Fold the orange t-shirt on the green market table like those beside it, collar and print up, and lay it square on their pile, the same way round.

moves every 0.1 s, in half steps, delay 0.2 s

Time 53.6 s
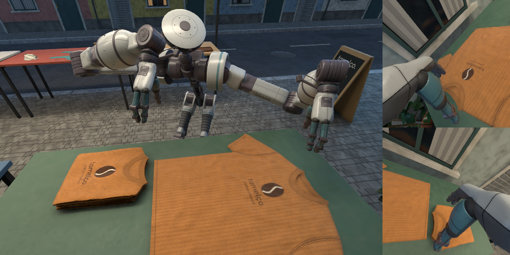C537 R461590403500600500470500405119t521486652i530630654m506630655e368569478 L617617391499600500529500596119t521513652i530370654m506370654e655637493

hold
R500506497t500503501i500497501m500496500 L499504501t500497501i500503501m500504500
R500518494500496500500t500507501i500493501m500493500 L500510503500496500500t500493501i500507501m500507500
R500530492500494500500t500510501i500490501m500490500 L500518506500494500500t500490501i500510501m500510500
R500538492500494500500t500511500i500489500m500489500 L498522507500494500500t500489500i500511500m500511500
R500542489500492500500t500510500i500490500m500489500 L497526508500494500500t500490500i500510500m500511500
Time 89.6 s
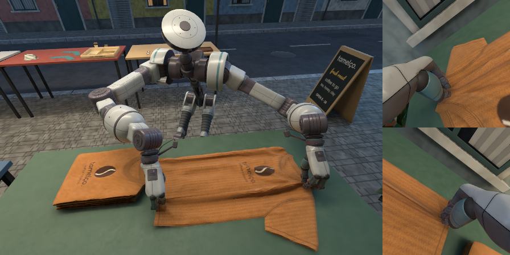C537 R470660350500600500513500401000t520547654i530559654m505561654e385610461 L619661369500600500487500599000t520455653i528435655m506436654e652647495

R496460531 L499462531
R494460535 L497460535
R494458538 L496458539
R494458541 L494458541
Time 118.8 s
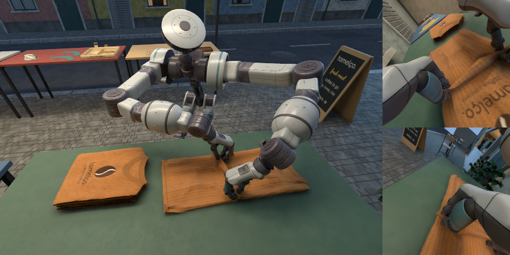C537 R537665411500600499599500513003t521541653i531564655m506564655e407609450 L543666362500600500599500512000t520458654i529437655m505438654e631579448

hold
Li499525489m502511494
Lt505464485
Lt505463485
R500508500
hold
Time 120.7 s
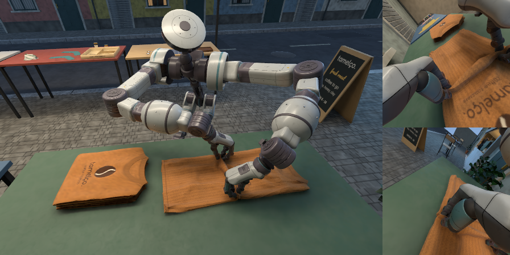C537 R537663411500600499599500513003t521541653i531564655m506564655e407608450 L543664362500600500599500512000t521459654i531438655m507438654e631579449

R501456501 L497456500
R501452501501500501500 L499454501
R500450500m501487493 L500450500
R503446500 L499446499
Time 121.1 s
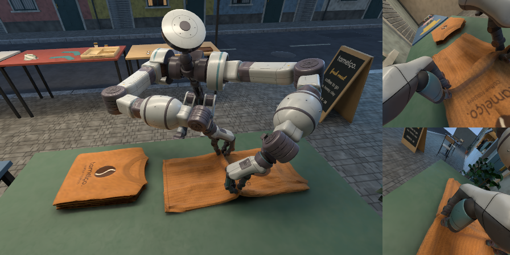C537 R537655412500600499599500513003t521541653i531564655m506565655e408603450 L543656362500600500599500512000t521459654i531438655m507438654e632576450

R503444500i497476489 L499444499
R501442501 L497440500
R501442501 L499440501
R501442501t504535486 L497442500
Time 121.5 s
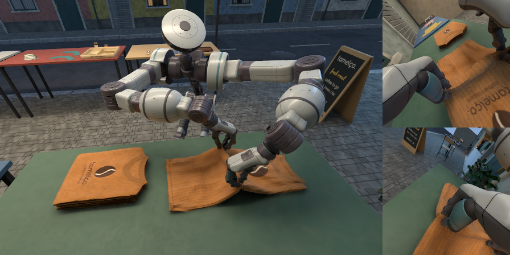C537 R537643412500600500599500513003t521541653i530564655m507564655e408597450 L543645362500600500599500512000t521459654i531438655m507438654e632572452

R501444501 L499444499501498499500
R501446501 L499446499
R500448500 L500448500
R500450500503502500500 L500452500
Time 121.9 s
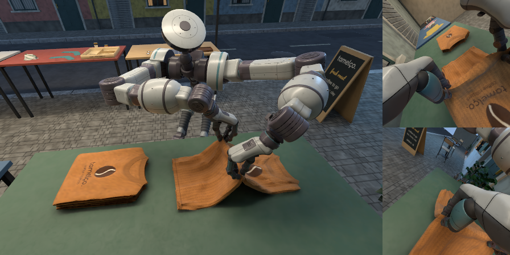C537 R538632412500600500599500513003t521541653i530564655m507564655e409591450 L543633361500600500599500513000t521459654i531438655m507438654e632569453

R501456501 L500454500
R503460500500500500500 L499460499
R500466500 L499464499
R500472500 L499472499
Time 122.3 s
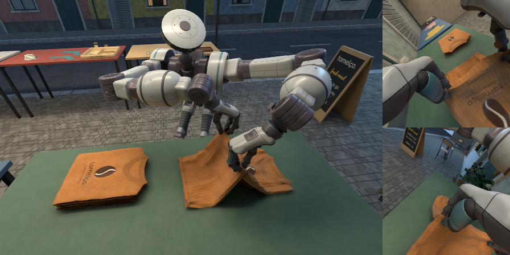C537 R538623412500600501599500513003t521541653i530564655m507564655e410586450 L543623361500600500599500513000t521459654i531438655m507438654e631565453

R500478500 L500478500
R500486500 L500488500
hold
hold
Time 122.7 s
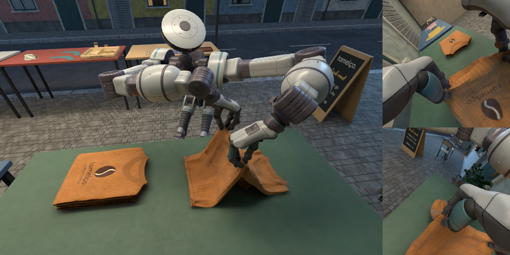C537 R538618412500600500599500513003t521541653i530564655m507564655e411583450 L543619361500600500599500513000t521459654i531438655m507438654e630564453

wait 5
R500492500 L500492500
R500484500 L500484500
R500474500 L499474501
R501470501 L499470501
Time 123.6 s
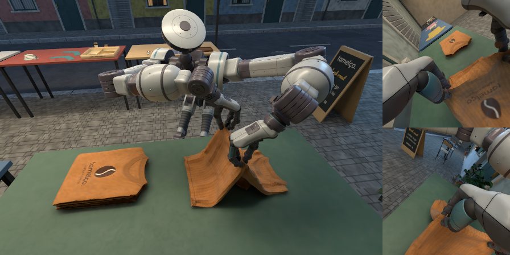C537 R538617412500600501599500513003t521541653i530564655m507564655e411583450 L543618361500600500599500513000t521459654i531438655m507438654e630563454

R501464501 L500464500
R501462501 L500460500
R500456500 L500454500
R500454500 L499452501
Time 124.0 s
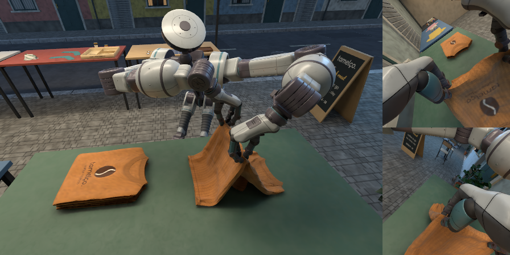C537 R538611412500600501599500513003t521541653i530564655m507564655e412579451 L542612361500600500599500513000t521459654i531438655m507438654e629561454

R500450500 L500450500
R501450501 L500450500
R500450500 L500450500
R500452500 L499452501
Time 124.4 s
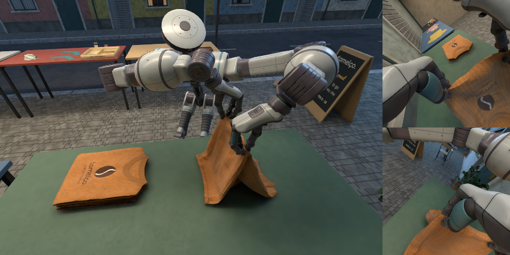C537 R538601412500600501599500513003t521541653i530564655m507564655e414574451 L542602361500600500599500513000t521459654i531438655m507438654e628558454

R500454500 L499454501
R500458500 L500458500
R500464500 L500462500
R500466500 L499466499
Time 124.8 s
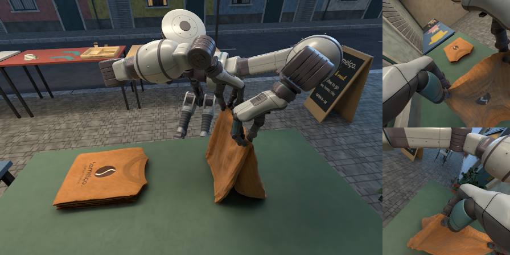C537 R538592412500600501599500513003t521541653i530564655m507564655e416569452 L542592361500600500599500513000t521459654i531438655m507438654e626554454

R500472500 L499472499
R500478500499500499500 L500478500
hold
R500496500 L500496500
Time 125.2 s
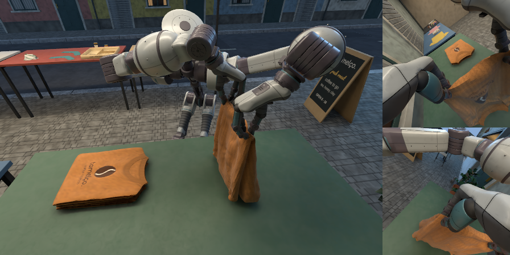C537 R538585412500600501599500513003t521541653i530564655m507564655e417566453 L542586361500600500599500513000t521459654i531438655m507438654e624552454

hold
hold
hold
hold
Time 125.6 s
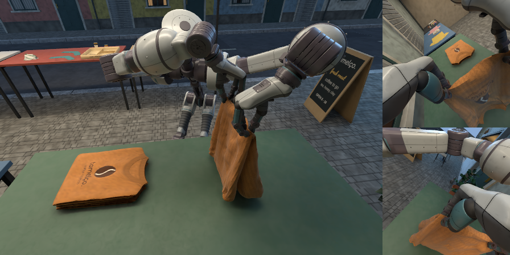C537 R538585412500600500599500513003t521541653i530564655m507564655e417566453 L542585361500600500599500513000t521459654i531438655m507438654e624552454

hold
hold
hold
hold
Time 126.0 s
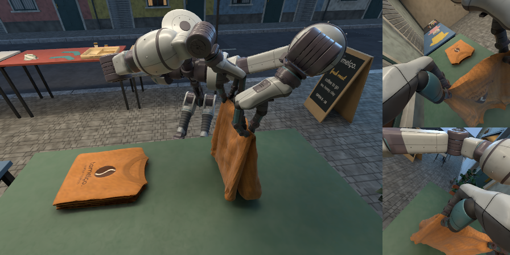C537 R538585412500600500599500513003t521541653i530564655m507564655e417566453 L542585361500600500599500513000t521459654i531438655m507438654e624552454

hold
hold
hold
hold
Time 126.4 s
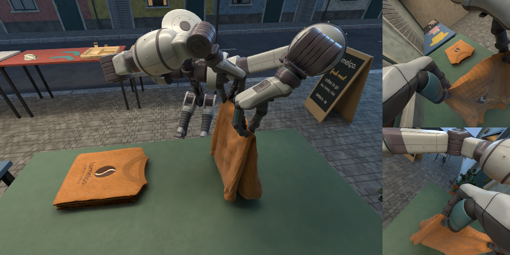C537 R538585412500600500599500513003t521541653i530564655m507564655e417566453 L542585361500600500599500513000t521459654i531438655m507438654e624552454

hold
hold
hold
hold
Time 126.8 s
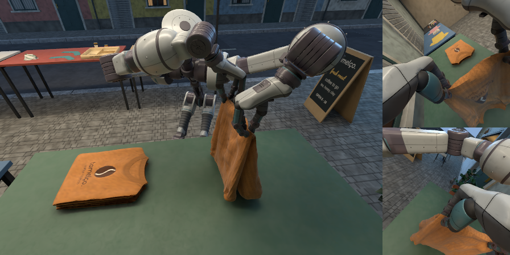C537 R538585412500600500599500513003t521541653i530564655m507564655e417566453 L542585361500600500599500513000t521459654i531438655m507438654e624552454

hold
B500499500
B501496500
B502492500
B503488500
B504483500
B505479500
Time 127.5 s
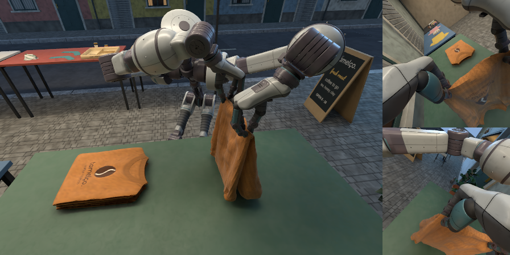C537 R536585412500600500599500513003t521541653i530564655m507564655e414566453 L540585361500600500599500513000t521459654i531438655m507438654e622552454

B506475500
B507472499
B507469499
B508466500
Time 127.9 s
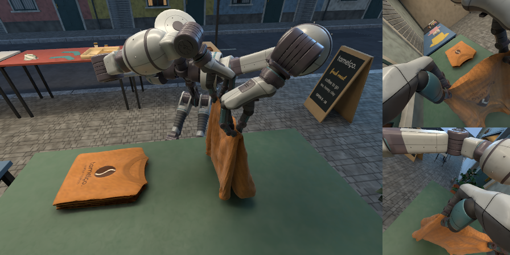C537 R526585413500600500599500513003t521541653i530564655m507564655e404566453 L530585362500600500599500513000t521459654i531438655m507438654e612552455

B508464500
B509462500
B509461499
B510459500
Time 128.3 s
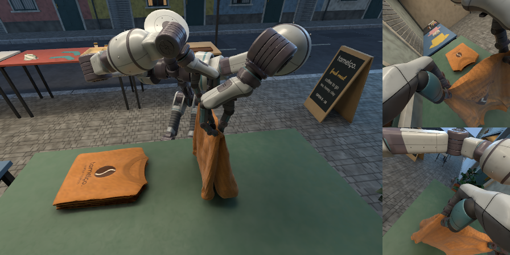C537 R511585414500600500599500513003t521541653i530564655m507564655e389566455 L515585363500600500599500513000t521459654i531438655m507438654e597552456

B510459500
B510459500
B510460499
B509460499
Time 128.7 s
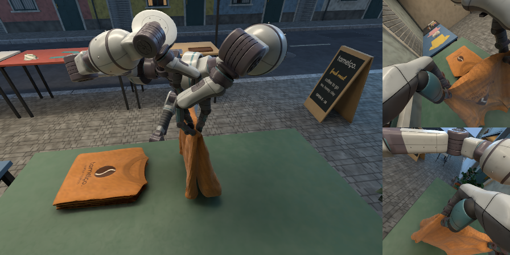C537 R493585415500600500599500513003t521541653i530564655m507564655e372566456 L497585364500600500599500513000t521459654i531438655m507438654e580552457

B509462500
B509464500
L500498500499502501500 B508466500
B507468500
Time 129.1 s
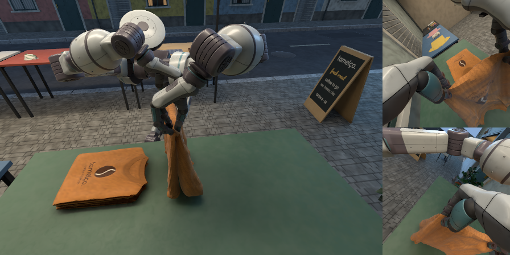C537 R477584416500600500599500512003t521541653i530564655m507564655e356566457 L481585365500600500599500513000t521459654i531438655m507438654e564552458

B506472500
B506476500
B505479499
B504483500
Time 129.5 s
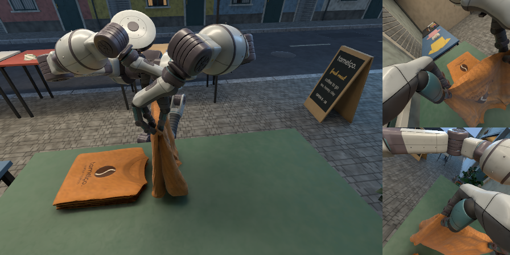C537 R465584417500600500599500512003t521541653i530564655m507564655e344566458 L468585366500600500599500512000t521459654i531438655m507438654e552552459

B503487500
L501500501 B502492500
B501496500
hold
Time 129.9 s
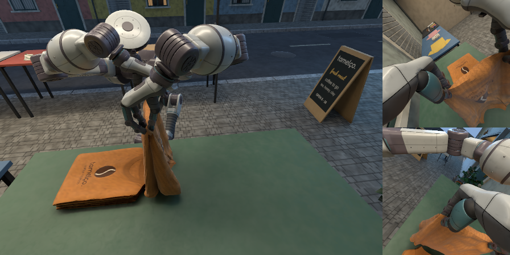C537 R459585418500600500599500512003t521541653i530564655m507564655e338566459 L462585367500600500599500512000t521459654i531438655m507438654e546552459

hold
hold
hold
hold
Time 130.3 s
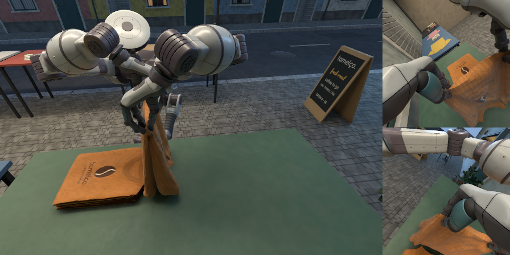C537 R459585418500600500599500512003t521541653i530564655m507564655e338566459 L463585367500600500599500512000t521459654i531438655m507438654e546552459

hold
hold
hold
hold
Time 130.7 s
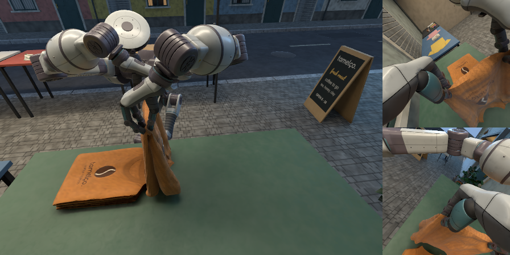C537 R459585418500600500599500512003t521541653i530564655m507564655e338566459 L463585367500600500599500512000t521459654i531438655m507438654e546552459

hold
hold
hold
hold
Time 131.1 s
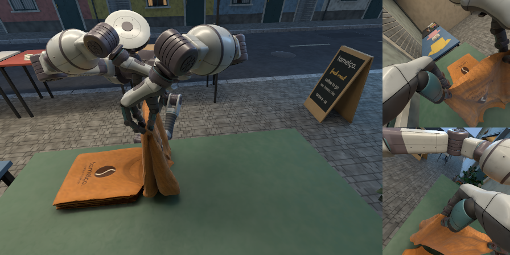C537 R459585418500600500599500512003t521541653i530564655m507564655e338566459 L463585367500600500599500512000t521459654i531438655m507438654e546552459

hold
hold
hold
hold
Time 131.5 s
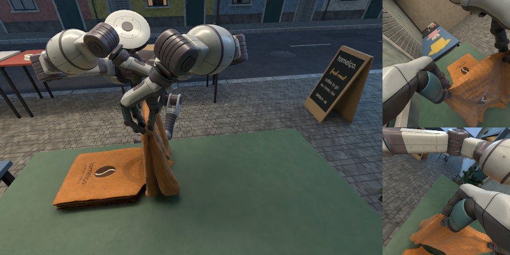C537 R459585418500600500599500512003t521541653i530564655m507564655e338566459 L463585367500600500599500512000t521459654i531438655m507438654e546552459

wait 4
R501500501 L501500501
R506500503 L506500503 B502499500
R508500503 L508500503 B503497500
R510500505 L510500505 B504496500
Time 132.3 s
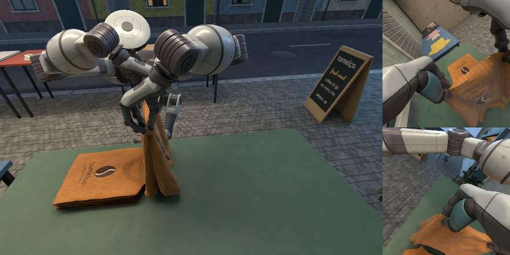C537 R459585418500600500599500512003t521541653i530564655m507564655e338566458 L463585367500600500599500512000t521459654i531438655m507438654e546552459

R510500505 L510500505 B504495500
R514498509 L514498506 B506494500
R517498509 L518498508 B507493500
R519500509 L519500509 B507492500
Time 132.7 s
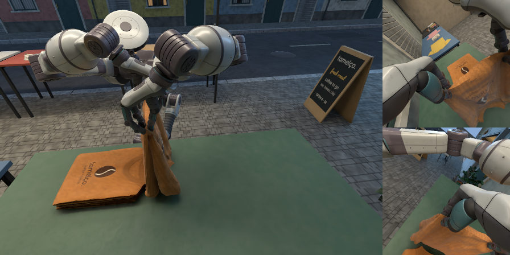C537 R459585418500600500599500512003t521541653i530564655m507564655e337565457 L463585367500600500599500512000t521459654i531438655m507438654e545553459

R521500508 L519500509 B508492500
R522500512 L522500512 B509491500
R525498512 L525498512 B509490500
R525500512 L525500512 B510489500
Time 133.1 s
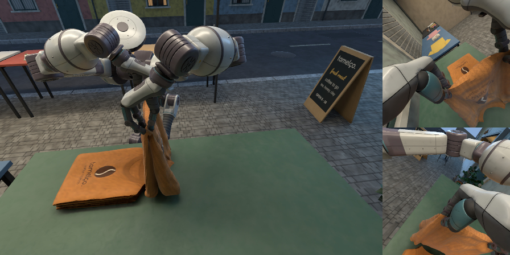C537 R459585418500600500599500512003t521541653i530564655m507564655e335564455 L463585367500600499599500512000t521459654i531438655m507438654e544554460

R526498514 L526498514 B510489500
R526498514 L529498514 B511488500
R531500513 L531500513 B511488500
R532500514 L531500515 B512488500
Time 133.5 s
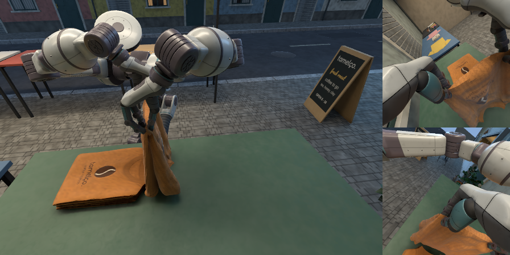C537 R459585418500600500599500512003t521541653i530564655m507564655e333563452 L463585367500600499599500512000t522459654i531438655m507438654e542557460

R532500514 L531500515 B512487500
R531500515 L532500514 B513487500
R531500515 L532500514 B513487500
R532500517 L531500515 B513487500
